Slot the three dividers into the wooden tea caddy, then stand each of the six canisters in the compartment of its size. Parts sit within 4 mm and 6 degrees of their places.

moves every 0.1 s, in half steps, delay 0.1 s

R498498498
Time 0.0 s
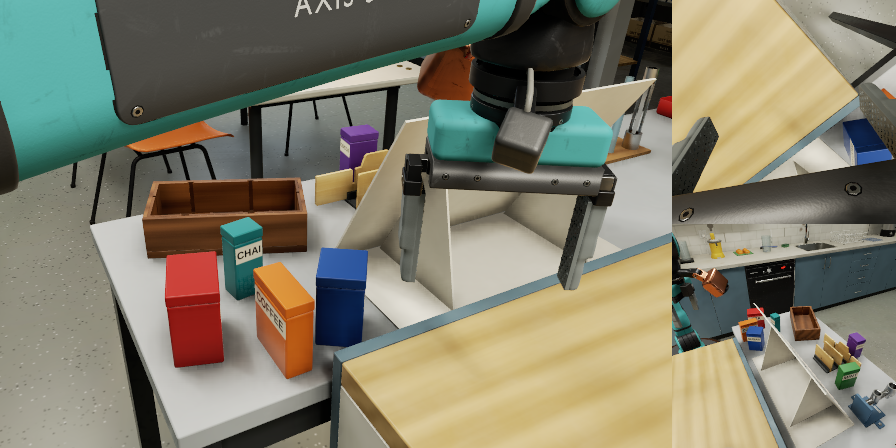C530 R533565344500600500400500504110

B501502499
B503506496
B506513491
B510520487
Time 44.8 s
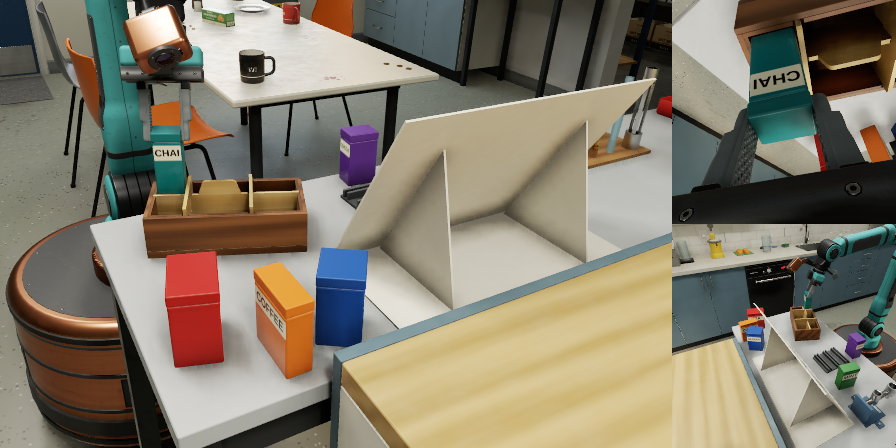C530 R443586457505594465599500513042

R497552504
R497552504
R500542502
R500530502
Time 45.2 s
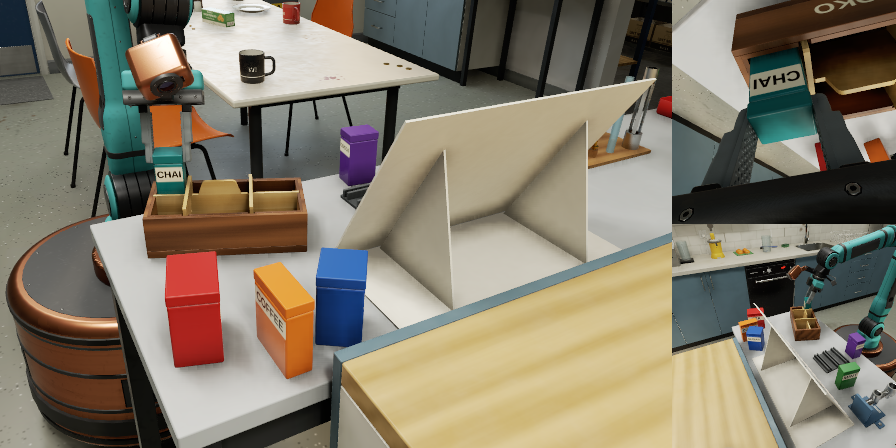C530 R443594457506593464599499514042

R500516502
hold
hold
hold
R500500502500500500512
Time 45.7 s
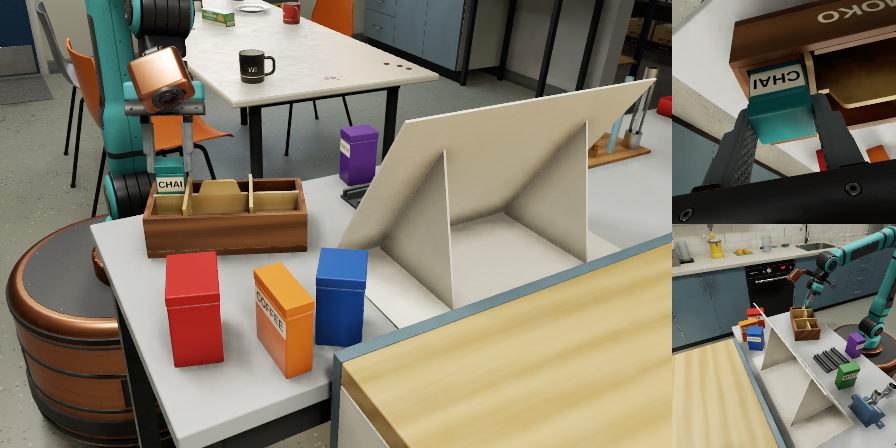C530 R443597457506593464599499514042

hold
hold
hold
R497488505
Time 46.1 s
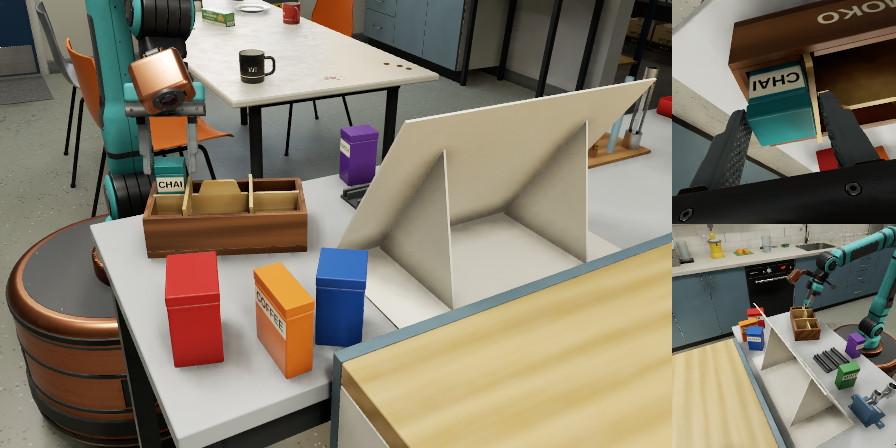C530 R443598457506593464599499514054

R496472511
R504452523
R520434533
R551434541
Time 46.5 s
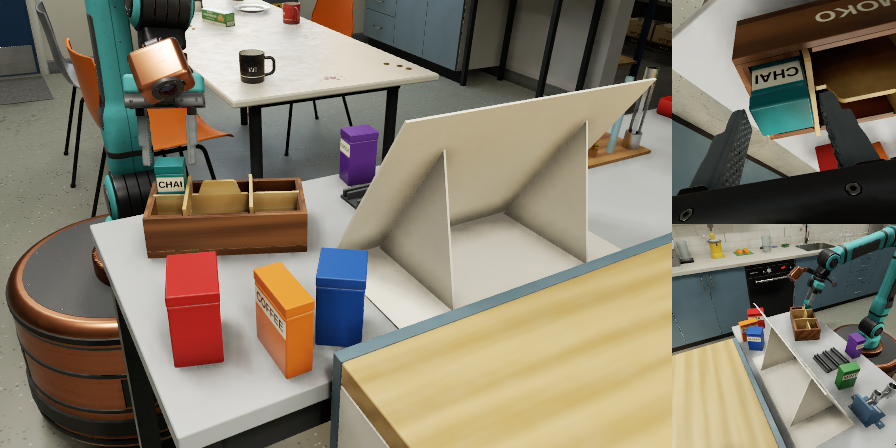C530 R443593458506593464599499514054

R585448543500498500500
R614468543500496500500
R630482542500494500500
R635488541500492500503
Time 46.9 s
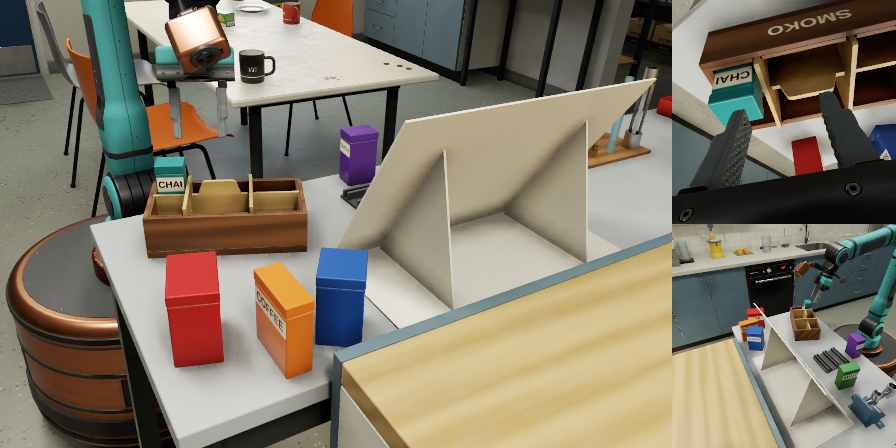C530 R456586465506593464599500515054

R637492539500492498500
R637494539500492498500
R637496537500492498500
R637496537500492500500
